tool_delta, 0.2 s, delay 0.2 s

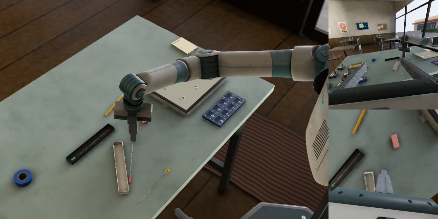R -58 1215 1018, 0 100 1, 100 0 -6, 0. L 30 973 516, -62 18 76, 77 -6 64, 128. Camera 1248, 3 72 69, 100 -5 0

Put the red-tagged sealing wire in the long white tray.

R484477447499499489500 L500500500
